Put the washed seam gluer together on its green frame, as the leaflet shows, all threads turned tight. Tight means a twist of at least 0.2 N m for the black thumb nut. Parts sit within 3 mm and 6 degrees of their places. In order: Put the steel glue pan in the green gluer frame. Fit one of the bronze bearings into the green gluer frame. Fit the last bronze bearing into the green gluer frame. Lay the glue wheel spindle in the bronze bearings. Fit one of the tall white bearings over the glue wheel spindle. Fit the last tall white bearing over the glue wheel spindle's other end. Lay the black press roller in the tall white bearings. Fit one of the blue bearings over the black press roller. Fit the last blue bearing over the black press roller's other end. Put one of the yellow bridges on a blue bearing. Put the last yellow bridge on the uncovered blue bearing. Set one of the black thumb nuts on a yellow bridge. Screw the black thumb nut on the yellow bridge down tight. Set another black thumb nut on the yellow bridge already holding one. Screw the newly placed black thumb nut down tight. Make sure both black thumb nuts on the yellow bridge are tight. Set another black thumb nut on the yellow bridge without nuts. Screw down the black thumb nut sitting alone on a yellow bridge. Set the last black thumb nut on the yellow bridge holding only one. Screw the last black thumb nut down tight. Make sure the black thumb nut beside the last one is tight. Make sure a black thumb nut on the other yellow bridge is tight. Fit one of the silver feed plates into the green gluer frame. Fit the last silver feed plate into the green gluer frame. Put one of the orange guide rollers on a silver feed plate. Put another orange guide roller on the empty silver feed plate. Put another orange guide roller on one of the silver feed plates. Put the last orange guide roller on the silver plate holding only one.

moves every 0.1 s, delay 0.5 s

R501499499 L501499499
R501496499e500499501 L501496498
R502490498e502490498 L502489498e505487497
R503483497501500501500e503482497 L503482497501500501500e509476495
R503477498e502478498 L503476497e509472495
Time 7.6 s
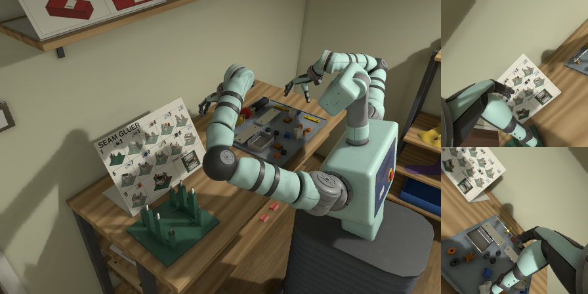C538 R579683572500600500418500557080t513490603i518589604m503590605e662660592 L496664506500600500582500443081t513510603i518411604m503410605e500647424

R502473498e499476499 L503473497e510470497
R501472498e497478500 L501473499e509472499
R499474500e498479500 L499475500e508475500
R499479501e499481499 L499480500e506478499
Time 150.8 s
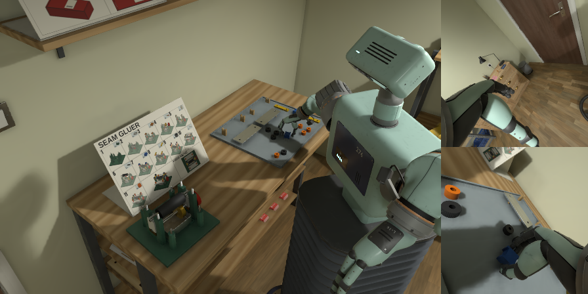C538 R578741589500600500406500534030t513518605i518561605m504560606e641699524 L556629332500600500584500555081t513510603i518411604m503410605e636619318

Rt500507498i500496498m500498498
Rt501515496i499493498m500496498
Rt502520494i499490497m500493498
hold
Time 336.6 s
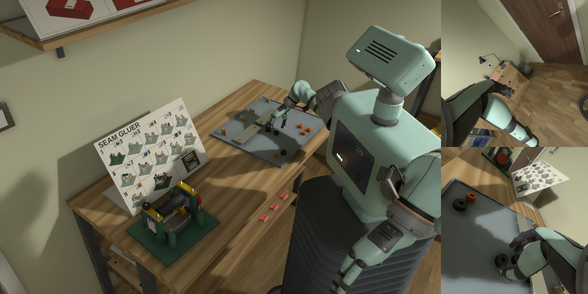C538 R567736595500600500403500475037t512514605i520564605m505564605e626700543 L556629332500600500584500555081t513510603i518411604m503410605e636618318

R500503500
hold
hold
Rt500503500i500497500m500497500
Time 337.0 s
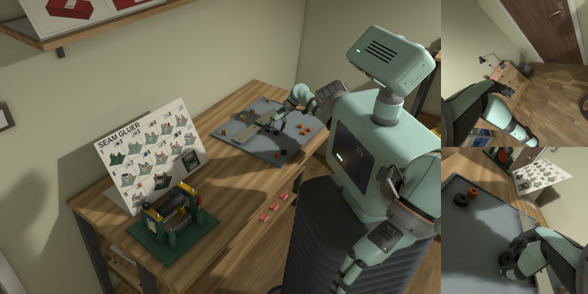C538 R566740595500600500403500475037t512514605i520564605m505564605e624702541 L556629332500600500584500555081t513510603i518411604m503410605e636618318

Rt500505500i500495500m500495500
Rt500505500i500494500m500495500
Rt500505500i500494500m500495500
Rt500505500i500494500m500495500
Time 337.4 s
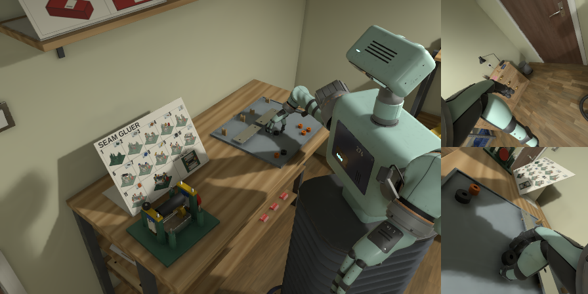C538 R566743595500600500403500475037t512514605i520564605m505564605e623702541 L556629332500600500584500555081t513510603i518411604m503410605e636618318

Rt500505500i500494500m500495500
Rt500505500i500494500m500495500
Rt500503499i500498499m500499499
Rt501510497i499496498m500497498
Rt502516495i499494497m500495497
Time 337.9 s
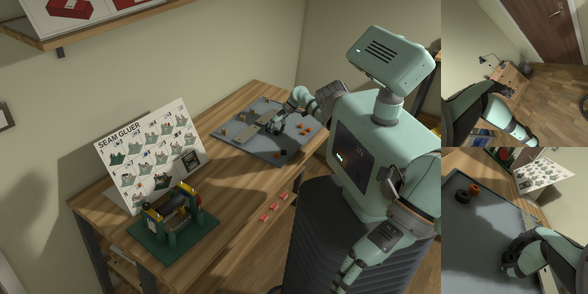C538 R566742595500600500403500475025t513520605i520557606m505558605e623702541 L556629332500600500584500555081t513510603i518411604m503410605e636618318

Rt502517495i499492498m500493498
hold
Ri498491498
Rm500492497
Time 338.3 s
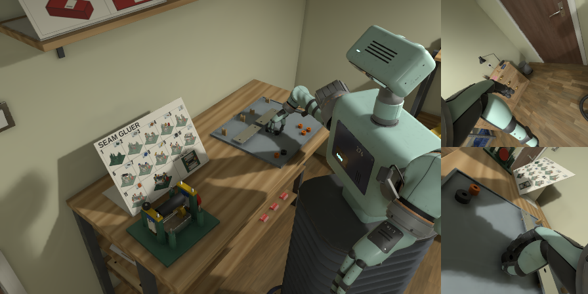C538 R566742595500600500403500475021t512521605i520554606m505555605e623702541 L556629332500600500584500555081t513510603i518411604m503410605e636618318

hold
R500497500
R500491500
R499483500
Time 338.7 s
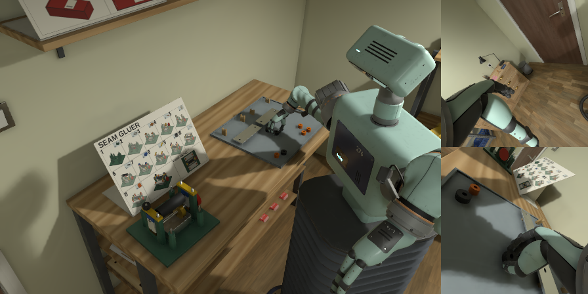C538 R566742595500600500403500475018t513523604i521554605m505555605e623702541 L556629332500600500584500555081t513510603i518411604m503410605e636618318

R496473496500499500500e506492506
R492467490500497500500e508491507
R483472477500494500500e507493504
R474480465499491500500e502498501
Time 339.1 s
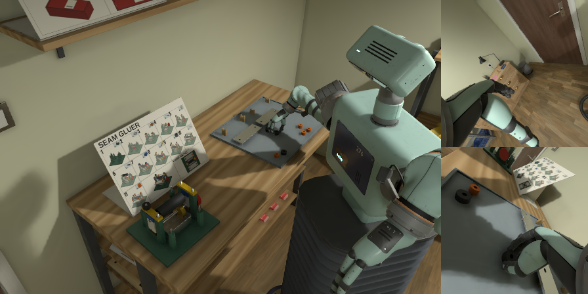C538 R566742595500600500403500475018t513523604i520554606m506555605e624702541 L556629332500600500584500555081t513510603i518411604m503410605e636618318

R470483460499490500500e498500501
R468486458499489500500e494501503
R468487458499489500500e491502505
R468487458499489501500e488502507
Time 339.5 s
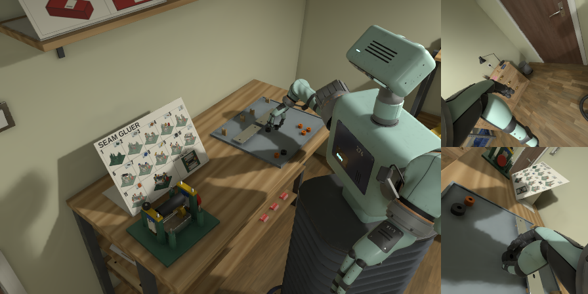C538 R565732593500600500404500473018t513523604i520554606m506555605e627699543 L556629332500600500584500555081t513510603i518411604m503410605e636618318

R468486457499489501500e485501510
R469486457499489500500e481501512
R469486458500489500500e476501513
R468486458500488501500e471501514
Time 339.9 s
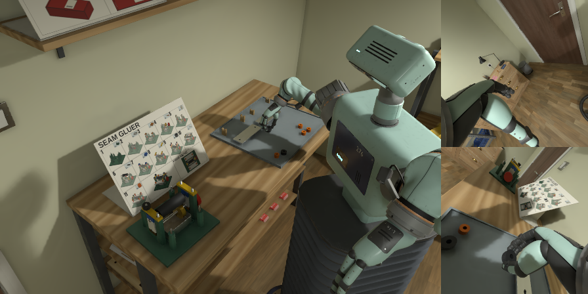C538 R551723574501600500409501458018t513523604i520554606m506555605e625698545 L556629332500600500584500555081t513510603i518411604m503410605e636618318

R468486458499489501500e467500514
R468486458499489500500e463499514
R468486458499489500500e458498513
R468486458499489501500e455498510
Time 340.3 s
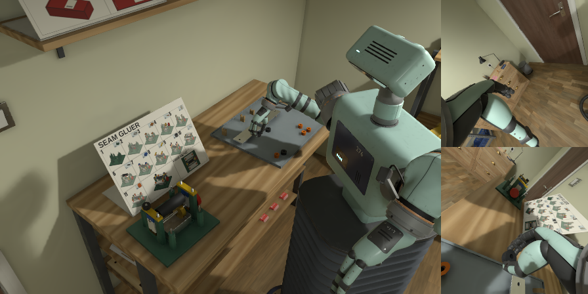C538 R537718555501600500418501443018t513523604i520554606m506555605e617699550 L556629332500600500584500555081t513510603i518411604m503410605e636618318

R468486458499489501500e451497507
R468486458499489501500e449495503
R468486458499489501500e447495498
R468486457499489501500e446494493
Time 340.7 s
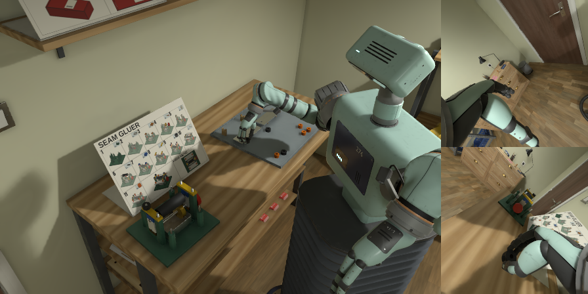C538 R525713538501600501427501431018t513523604i520554606m506555605e605698555 L556629332500600500584500555081t513510603i518411604m503410605e636618318

R468486457499489501500e446494488
R469487458500489501500e446494483
R469488457500489501500e448494477
R468488457499489501500e451493472
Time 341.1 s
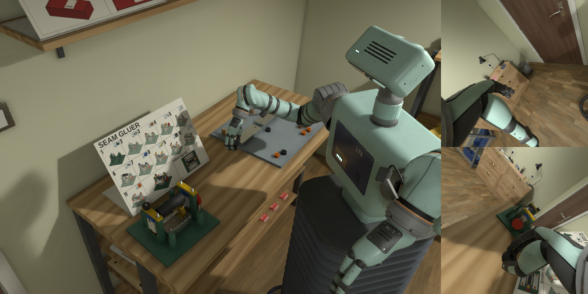C538 R509707517501600500441501419018t513523604i520554606m506555605e578696558 L555629332500600500584500555081t513510603i518411604m503410605e636618318

R468489457499489501500e454493467
R469491457499489501500e457493464
R469492457499489501500e460492460
R468493456499489501500e463490456
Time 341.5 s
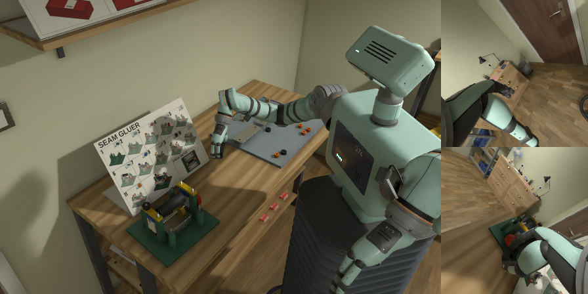C538 R495702498501600501456501410018t513523604i520554606m506555605e554693551 L555629332500600500584500555081t513510603i518411604m503410605e636618318

R468494456500490501500e466488454
R468496456500490501500e470485452
R468497456499489501500e473481450
R469498457499489502500e476476448
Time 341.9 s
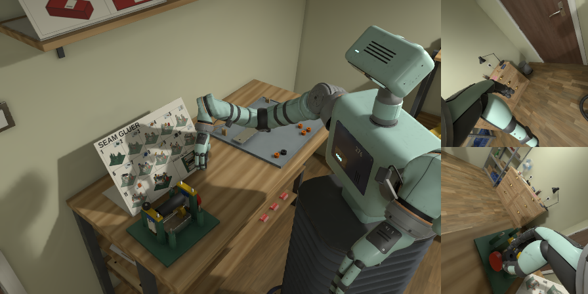C538 R481698479501600500472500404018t513523604i520554606m506555605e535689535 L555629332500600500584500555081t513510603i518411604m503410605e636618318

R471500459500490502500e479472449
R473501463500491501500e483467450
R478504469500493501500
R484507476500494502500
